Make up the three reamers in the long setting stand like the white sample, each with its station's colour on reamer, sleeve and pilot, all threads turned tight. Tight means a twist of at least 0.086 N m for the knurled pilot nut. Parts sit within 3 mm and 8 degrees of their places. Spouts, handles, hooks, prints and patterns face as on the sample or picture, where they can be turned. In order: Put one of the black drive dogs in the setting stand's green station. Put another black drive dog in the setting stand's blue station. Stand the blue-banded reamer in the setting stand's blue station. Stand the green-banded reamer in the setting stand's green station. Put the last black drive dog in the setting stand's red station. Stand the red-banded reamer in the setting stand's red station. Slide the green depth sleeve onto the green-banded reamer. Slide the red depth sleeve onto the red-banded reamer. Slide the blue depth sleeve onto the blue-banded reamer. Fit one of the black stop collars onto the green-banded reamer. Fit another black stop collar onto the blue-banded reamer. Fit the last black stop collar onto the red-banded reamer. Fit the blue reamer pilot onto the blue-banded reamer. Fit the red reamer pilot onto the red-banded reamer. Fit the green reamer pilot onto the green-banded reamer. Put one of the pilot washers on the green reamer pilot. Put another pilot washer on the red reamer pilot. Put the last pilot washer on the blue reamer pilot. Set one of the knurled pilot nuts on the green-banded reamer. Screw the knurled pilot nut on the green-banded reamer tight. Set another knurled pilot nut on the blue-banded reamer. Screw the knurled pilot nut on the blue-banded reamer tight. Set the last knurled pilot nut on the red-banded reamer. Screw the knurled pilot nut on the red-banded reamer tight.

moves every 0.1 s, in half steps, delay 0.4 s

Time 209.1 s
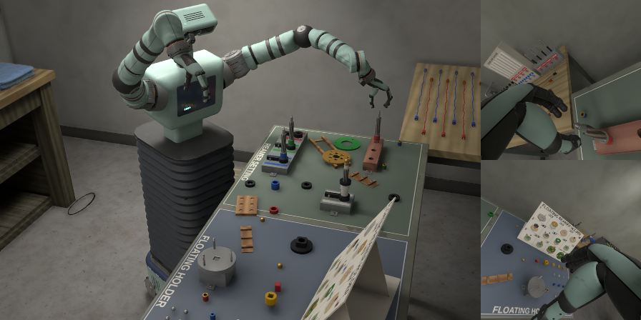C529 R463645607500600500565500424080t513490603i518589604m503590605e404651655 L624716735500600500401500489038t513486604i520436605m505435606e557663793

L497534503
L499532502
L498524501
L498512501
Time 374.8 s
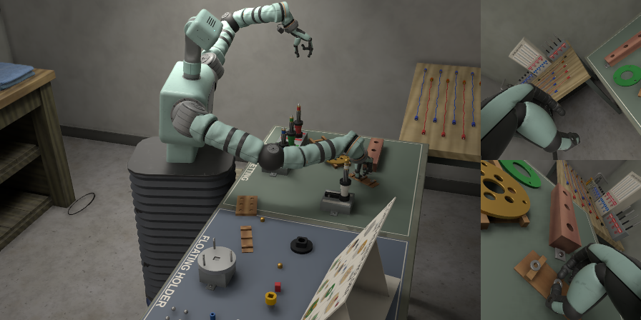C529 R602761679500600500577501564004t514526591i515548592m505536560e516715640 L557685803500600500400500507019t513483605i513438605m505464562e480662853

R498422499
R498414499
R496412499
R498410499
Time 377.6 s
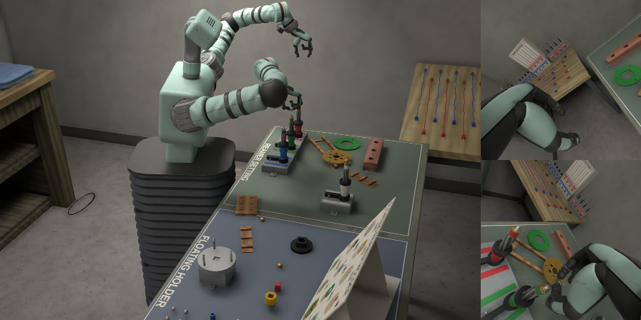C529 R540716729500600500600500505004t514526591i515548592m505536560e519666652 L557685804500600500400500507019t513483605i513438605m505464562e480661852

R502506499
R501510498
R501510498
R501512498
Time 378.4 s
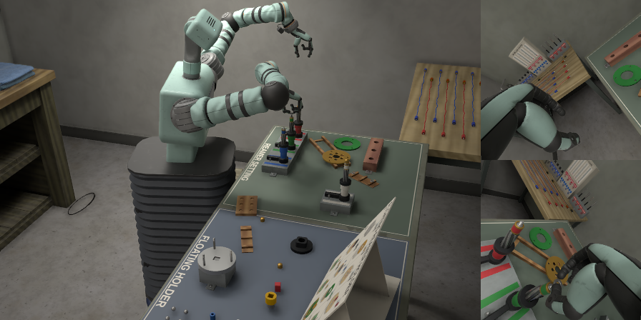C529 R541719729500600500600500505004t514526591i515548592m505536560e520668653 L558685803500600500400500507019t513483605i513438605m505464562e480662852

hold
hold
Lt500501500i500499500
Lt500507501i499492501
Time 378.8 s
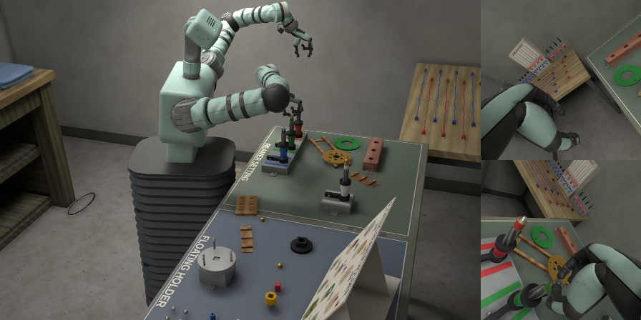C529 R541721729500600500600500505004t514526591i515548592m505536560e520669653 L557685804500600500400500507019t513483605i513438605m505464562e480662852

Lt500516501i500484501
Lt500522499i500477499
Lt500522497i500480497
hold
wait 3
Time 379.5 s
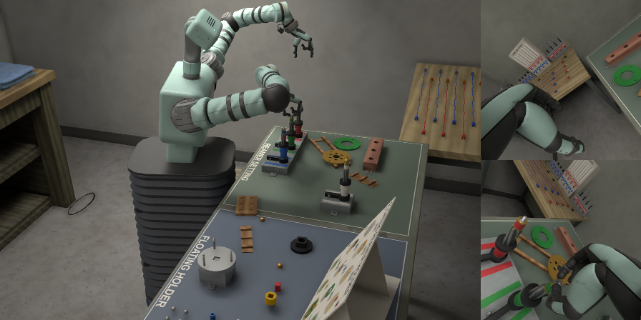C529 R541721729500600500600500505004t514526591i515548592m505536560e520669653 L557685804500600500400500507046t512500605i513419606m505464562e480662852

hold
hold
Rt500501500
Ri500499500
Rt500499500i500501500
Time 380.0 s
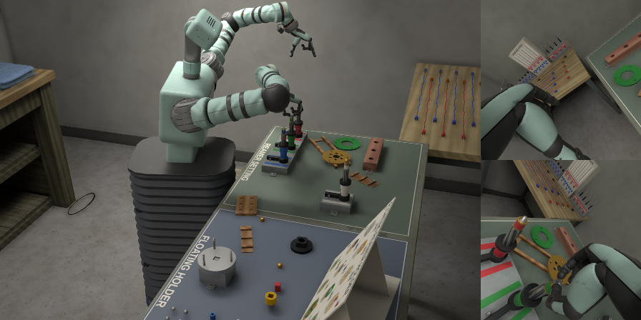C529 R541721729500600500600500505004t514526591i515548592m505536560e520669653 L557685804500600500400500507060t513511603i513413604m505464562e480662852

hold
Rt500498500i500503500
Rt500494501i499508500m500500501
Rt500495500i499509500
Rt500497500m500500502
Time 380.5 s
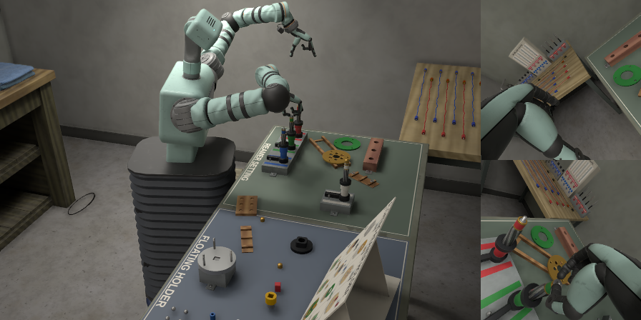C529 R541721729500600500600500505004t514525591i515548592m505536560e520669653 L557685804500600500400500507060t512511603i512413604m505464562e480662852

hold
hold
hold
R498484499
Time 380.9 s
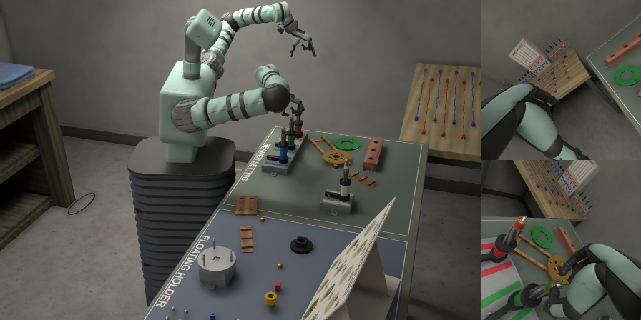C529 R541721729500600500600500505013t514521591i514557592m505536561e520669653 L557685804500600500400500507060t512511603i512412604m505464562e480662852

R498468499
R498452492
R497444482
R499450457
R500462430500502500500e474496434
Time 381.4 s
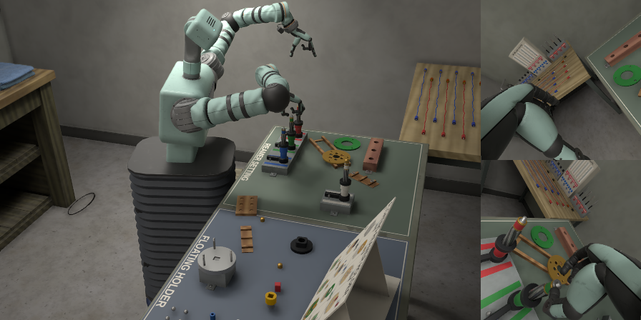C529 R541719729500600500600500505014t514521591i514558592m505536562e520667653 L557685804500600500400500507060t512511603i512412604m505464562e480662852

R501470409500504500500e467504420
R501470401500504500500e456504412
R500468399500504500500e449504414
R501468401498504501500e443506418
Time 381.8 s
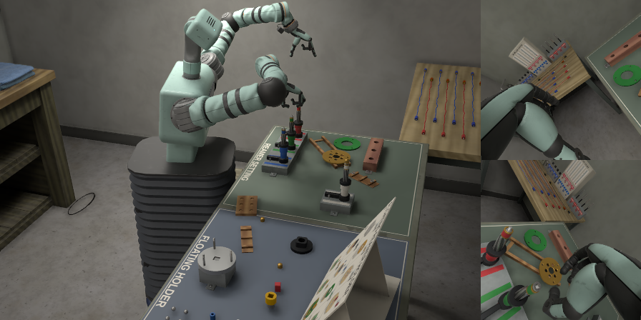C529 R541709723500600500600500505014t514521591i514558592m505536562e515662644 L557685804500600500400500507060t512511603i512412604m505464562e480662852

R501468401498506501500e439508425
R501470401
R503470400500504500500
R502470398500504500500
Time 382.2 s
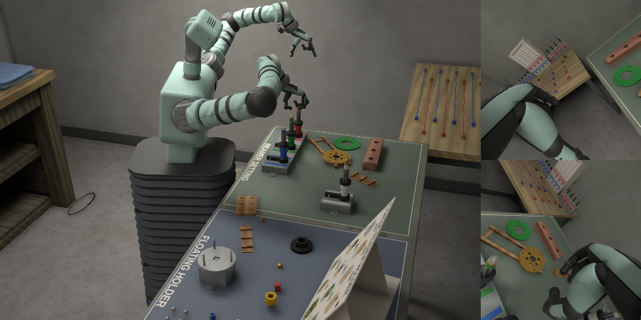C529 R542703701500600501600500502014t514521591i514558592m505536562e504663625 L558685803500600500400500507060t512511603i512412604m505464562e480662852

R500468399498506501500
R499468401
R501470402498504501500
R503470402500504500500
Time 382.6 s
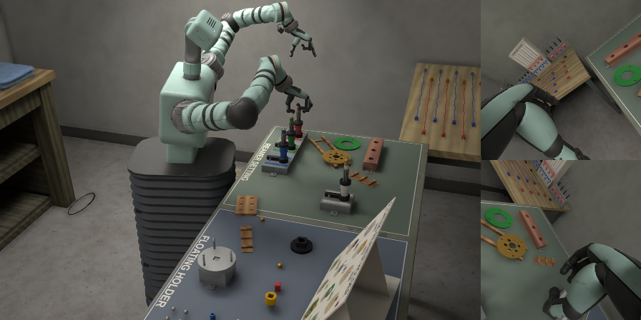C529 R543697680500600501600500499014t514521591i514558592m505536562e488666610 L557685803500600500400500507060t512511603i512412604m505464562e480662852

R501470402500504500500
R500470405498504501500
R501476425498504501500
R499482451
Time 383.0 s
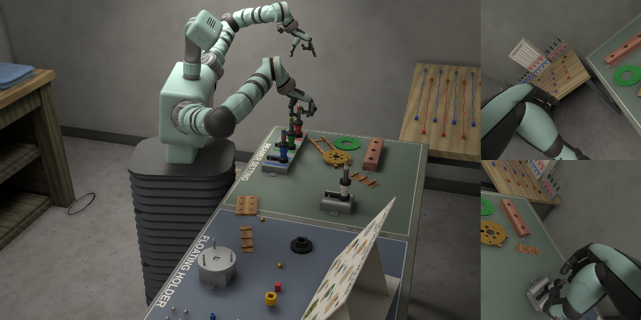C529 R544690658500600500600500495014t514521591i514558592m505536562e473667602 L557685803500600500400500507060t512511603i512412604m505464562e480662852

R500490475499502498500
hold
R498496501
hold
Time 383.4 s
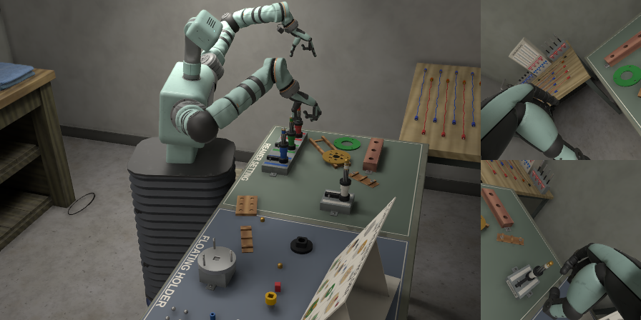C529 R544685639500600500600500493014t514521591i514558592m505536562e464667600 L557685803500600500400500507060t512511603i512412604m505464562e480662852

hold
hold
hold
R497500503
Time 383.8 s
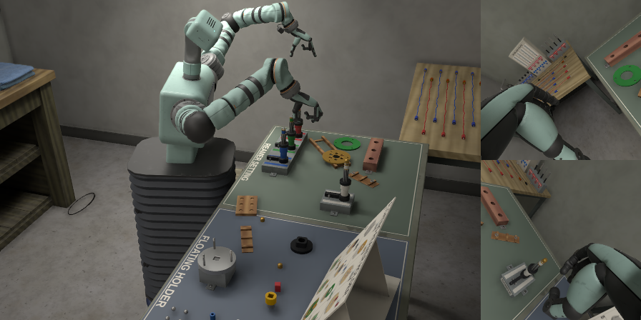C529 R545684637500600500600500492014t514521591i514558592m505536562e464667600 L557685803500600500400500507060t512511603i512412604m505464562e480662852

hold
hold
R498496501
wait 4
B500500499
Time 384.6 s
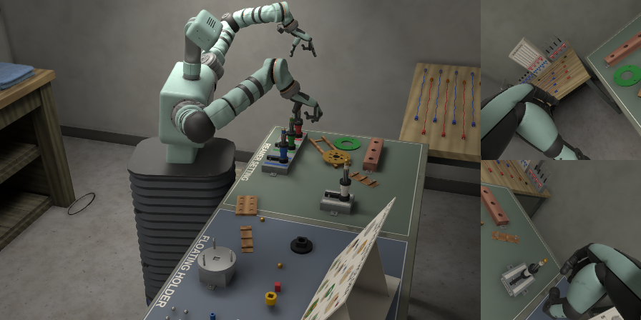C529 R545685638500600500600500492014t514521591i514558592m505536562e464667600 L557685803500600500400500507060t512511603i512412604m505464562e480662852

B498502493
B495506482
B492511469
B489516457
B486519447
B484522438
B483525431
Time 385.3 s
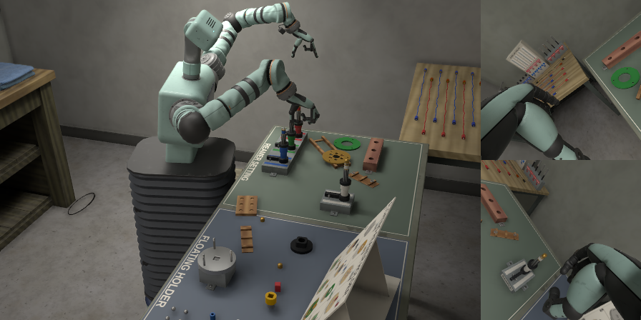C529 R538685634500600500599500487014t514521591i514558592m505536562e455667601 L560685799500600500401500513060t512511603i512412604m505464562e485662853

B482527427
B482527425
B482527425
B482526428
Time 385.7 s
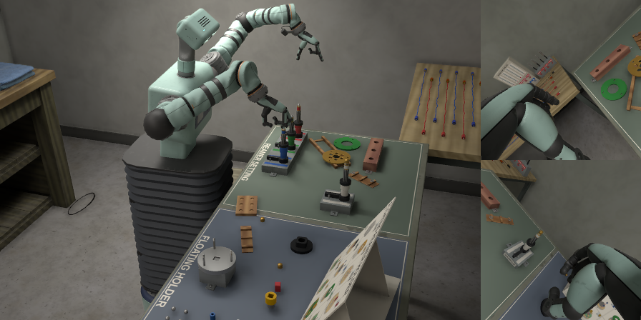C529 R513685628501600500595500469014t514521591i514558592m505536562e426667610 L564684786500600500405500531060t512511603i512412604m505464562e501662852

B483524433
B485522439
B487519448
B490514460
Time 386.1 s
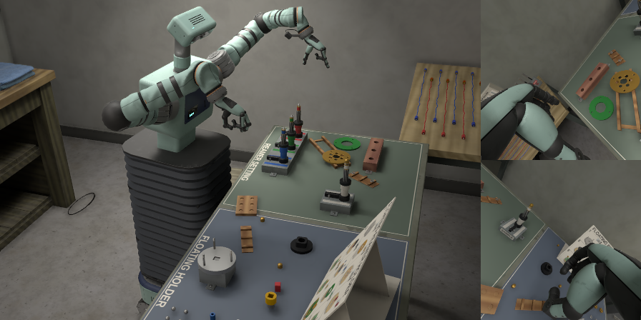C529 R482685626500600500586500449014t514521591i514558592m505536562e393667628 L568685769500600500414500551060t512511603i512412604m505464562e521662847

B493510471
B496506484
B499503492
B505504486
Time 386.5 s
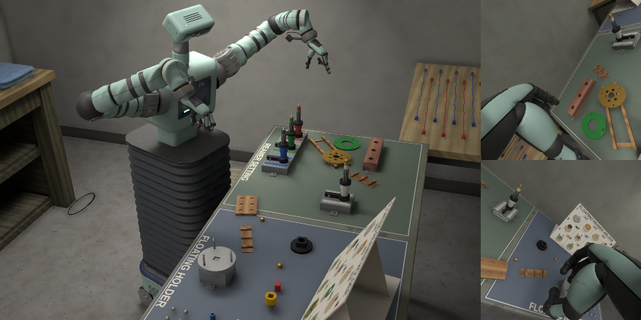C529 R460684630500600500576500435014t514521591i514558592m505536562e373667645 L568685757500600500423500564060t512511603i512412604m505464562e534662841

B511508470
B516513454
B520517443
B522519436
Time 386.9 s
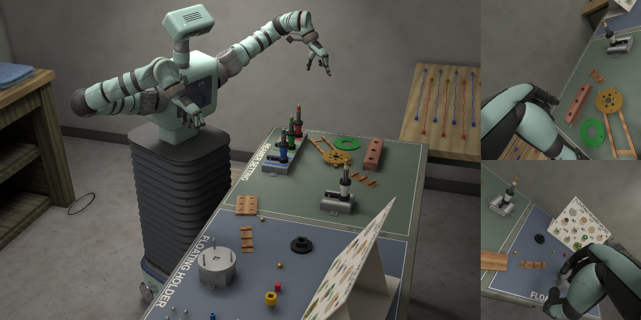C529 R455684630501600500573500432014t514521591i514558592m505536562e368667650 L568684751500600500426500568060t512511603i512412604m505464562e538662838

B523519433
B522518436
R492498502500500500500 B520516444
B515512456
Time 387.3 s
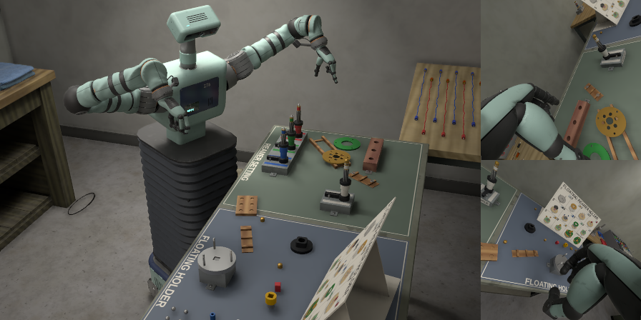C529 R443685626500600500561500421014t514521591i514558592m505536562e360667660 L574685727500600500439500579060t512511603i512412604m505464562e559662817

B510508471
R493496504 B504503488
hold
hold
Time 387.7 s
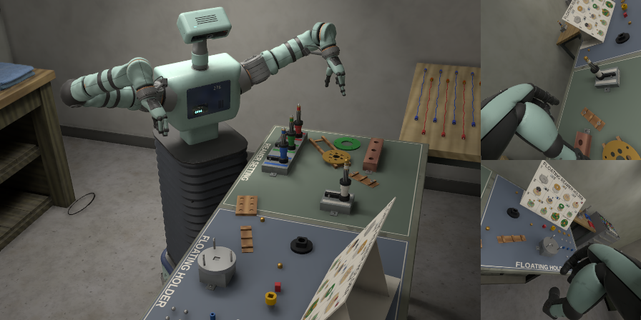C529 R430685624500600500547500412014t514521591i514558592m505536562e354667673 L577685702500600500453500588060t512511603i512412604m505464562e576662794

hold
hold
hold
hold
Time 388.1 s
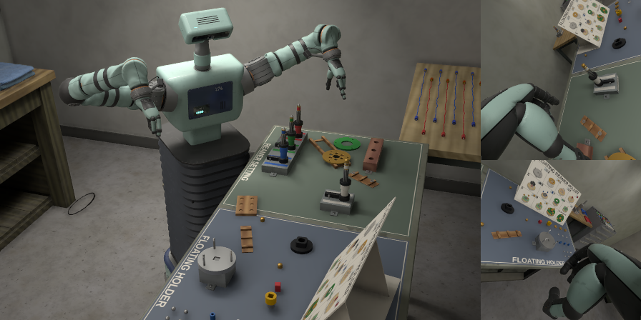C529 R427684625500600500545500411014t514521591i514558592m505536562e353667674 L575684699500600500455500589060t512511603i512412604m505464562e578662791

hold
hold
hold
hold
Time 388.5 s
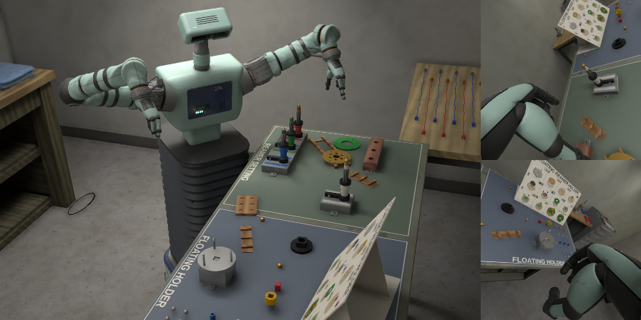C529 R427685624500600500545500411014t514521591i514558592m505536562e353667674 L576685699500600500455500589060t512511603i512412604m505464562e578662790

hold
hold
hold
hold
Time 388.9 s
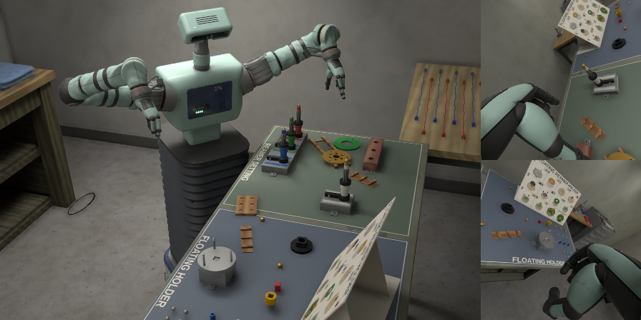C529 R427685625500600500545500411014t514521591i514558592m505536562e353667674 L576685699500600500455500589060t512511603i512412604m505464562e578662791

hold
hold
hold
hold
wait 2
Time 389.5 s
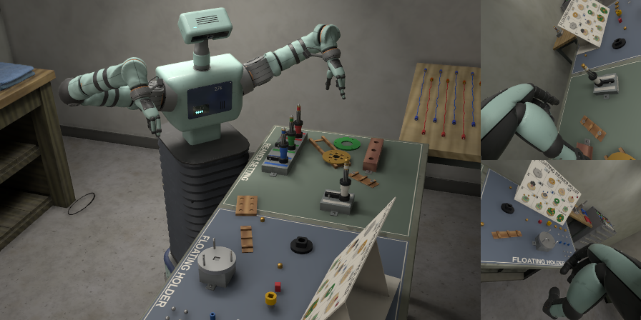C529 R427685625500600500545500411014t514521591i514558592m505536562e353667674 L576685699500600500455500589060t512511603i512412604m505464562e578662791

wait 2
L502508499500506500500t500495502i500502501
L506520498500514500500t500490499i500507500
L511534495500522500500t500485494i500512494
L514548492500530500500t500486489i500513490
L516554490498536501500t500489488i500511487
L518556489498536501500t501489491i501510491
L518556491500536500500t501489496i501510496
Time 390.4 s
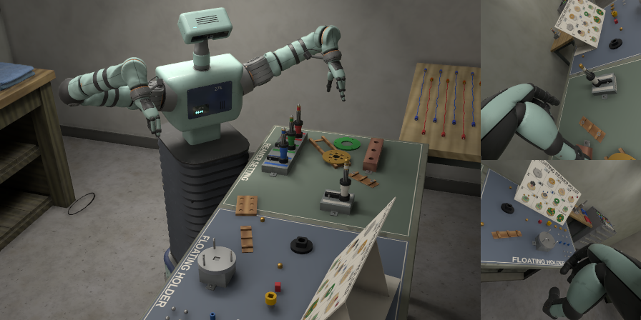C529 R427685625500600500545500411014t514521591i514558592m505536562e353667674 L577688698500600500462500592051t512504604i513417605m505464562e578664791

L516556490500536500500t501490498i501510499
L516556490499536498500t501496500i501505500
L516556490498536499500i500505500
L516556490498536501500i500502500
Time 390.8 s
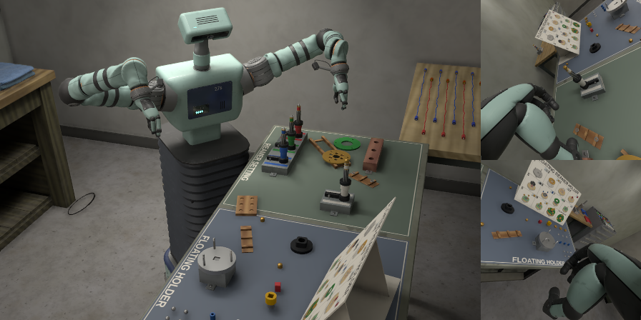C529 R427685625500600500545500411014t514521591i514558592m505536562e353667674 L580699696500600500483500599030t513490592i513432593m505464562e579666792

L516556492500536500500t500499500i500502500
L518556491499536498500t500498500
L518556489499536498500t500498499i501504499
L516556490499536498500i500501500
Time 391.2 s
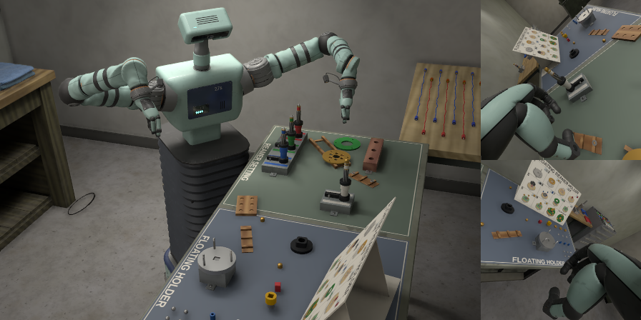C529 R427685625500600500545500411014t514521591i514558592m505536562e353667674 L584714693500600500514500599017t514482591i514441592m505464562e581670788

L514556490500536500500t500498499i500502499e509526454
L516554490500536500500t500499500i499498500e506524451
L516554490499536498500i500499500e507534448
L516556490499536498500e505550449
